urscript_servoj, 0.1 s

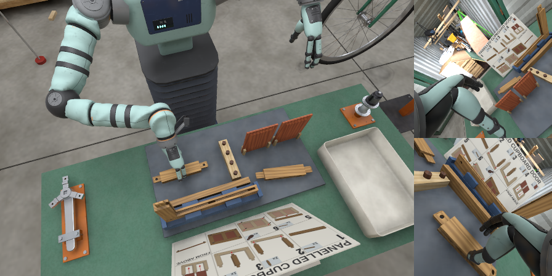R joints 59 45 -66 106 56 -90 100, 514 -116 63, 3 -3 -100, 100 4 3, 45, tips 13 10 105, 18 68 105, 3 68 105. L joints 76 96 -39 129 119 -99 87, 407 282 365, 0 0 -100, -100 0 0, 81, tips 13 10 103, 18 -89 104, 3 -90 105. Torso joints 290. Base. Camera 814 -98 832, -44 12 -89, 29 96 -2
servoj([1.0371, 0.7827, -1.1580, 1.8497, 0.9826, -1.5642, 1.7480]) # right
rq_move(111) # right
set_thumb([0.013, 0.010, 0.105]) # right
set_index([0.018, 0.068, 0.105]) # right
set_middle([0.003, 0.068, 0.105]) # right
servoj([1.3241, 1.6765, -0.6809, 2.2489, 2.0725, -1.7306, 1.5184]) # left
rq_move(0) # left
set_thumb([0.013, 0.010, 0.103]) # left
set_index([0.018, -0.089, 0.104]) # left
set_middle([0.003, -0.090, 0.105]) # left
set_torso([0.290])
set_base([0.000, 0.000, 0.0000])

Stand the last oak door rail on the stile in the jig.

servoj([1.0309, 0.7829, -1.1468, 1.8453, 1.0099, -1.5630, 1.7659]) # right
rq_move(112) # right
set_middle([0.003, 0.069, 0.105]) # right
set_base([0.000, 0.000, -0.0001])
